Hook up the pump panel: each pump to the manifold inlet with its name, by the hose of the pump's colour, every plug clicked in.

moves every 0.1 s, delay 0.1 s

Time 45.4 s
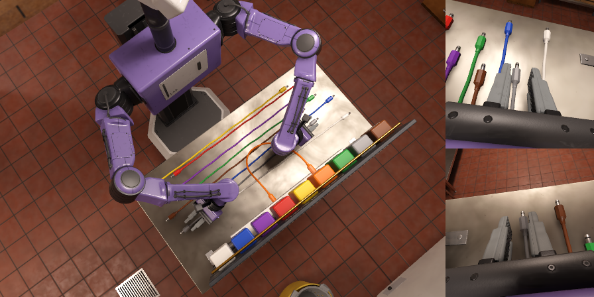C578 R468820244438557446434500575026e427748274 L586820344563557552564500423027e566751390

hold
hold
hold
R494508495 L506508505
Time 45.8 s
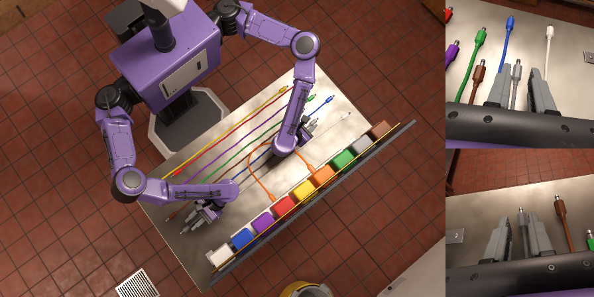C578 R468822245438558447435500576026e428750274 L586821344563557553564500424027e566754390

R488516490 L511516510
R485523488 L515523513
R486525488 L516525511
R490523492 L512523506
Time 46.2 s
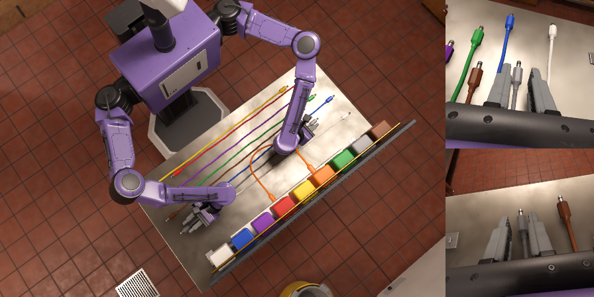C578 R465826242438558447435500576026e426753273 L589826347563557553564500424027e567756391

R494518495 L509519502
R497512498 L504512499
L502506499
hold
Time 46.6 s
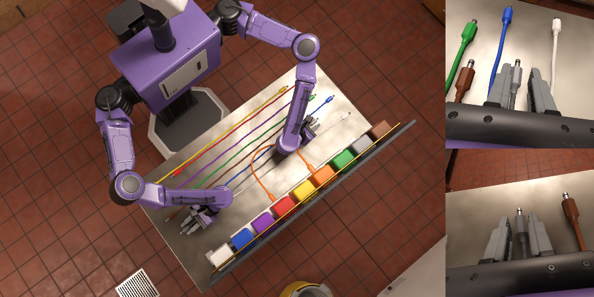C578 R463832241438558447435500576026e425757272 L592832348563557553564500424027e568761392

hold
hold
R500500500500500500474 L500500500500500501474
hold
hold
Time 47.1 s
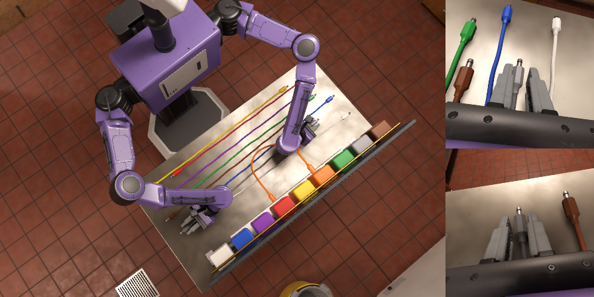C578 R463832241438558447435500576025e425757272 L592832348563557553564500423022e568761392

hold
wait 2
R498492503 L498492503
R495484507 L495484507
R487476518 L487476518
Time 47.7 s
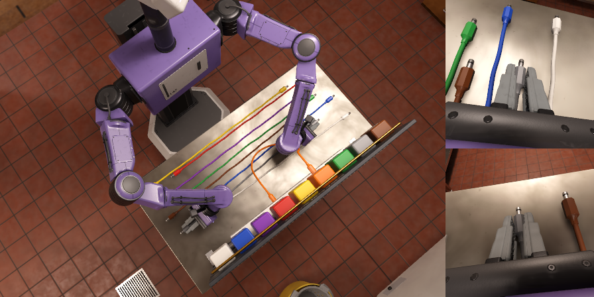C578 R463831241438558447435500576015e425757272 L591831348562558553564500423016e568761392

R478473529 L478474529
R467477542 L468477542
R459483551 L461483552
R455488557 L456488558e505476530
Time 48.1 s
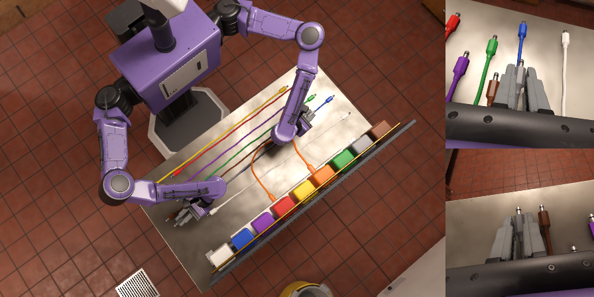C578 R456824250439558446434501576015e419750272 L585824356563558552564500423016e570754399

R456490558500500501500 L456490558501500500500e502475526
R468484553500496501500 L465485549501503500500e500472525
R484477545500492501500 L477477536501507500500
R506466534500486501500e506469510 L495466518501513500500
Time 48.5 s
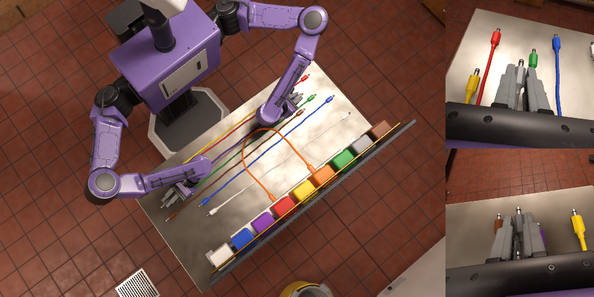C578 R445821265439558445433501575015e410745272 L573821371564558551563500422016e571747408

R525457525500481501500 L508457503501517500500
R538450519500476501500 L518451492501521500500
R543447517500474501500 L521448487500522500500
R544447517500474500500 L522446485500523499500
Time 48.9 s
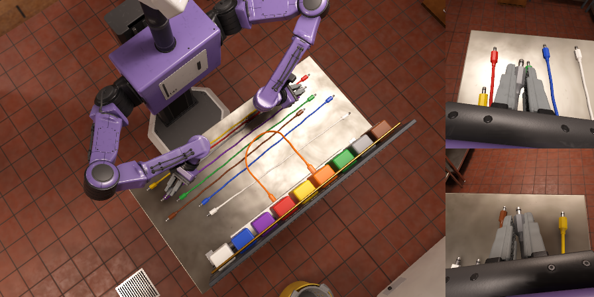C578 R451807275452558434419500559015e413735276 L574807374572558539547500412016e570737417

R545447516500474500500 L522446484500523499500
R546447516500474500500 L522446484500523499500
R547448517500474500500 L521447483500523499500
R551452517500474500500 L519451481500524500500
